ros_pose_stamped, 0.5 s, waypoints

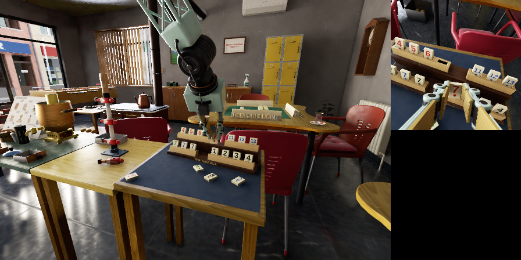R 927 -547 143, 57 -1 -82, 4 -100 4, 28. Base. Camera 238 -716 370, 90 33 -29, 34 -94 -1
pose: {position: {x: 0.9266, y: -0.5470, z: 0.1435}, orientation: {x: 0.953, y: 0.026, z: 0.301, w: 0.014}}
gripper: {position: 0.0281}
base: {forward: 0.0000, left: 0.0000, turn_left: 0.000}

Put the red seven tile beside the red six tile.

pose: {position: {x: 0.9870, y: -0.5157, z: 0.1524}, orientation: {x: 0.923, y: -0.034, z: 0.382, w: 0.029}}
gripper: {position: 0.0236}
base: {forward: 0.0001, left: 0.0000, turn_left: 0.000}
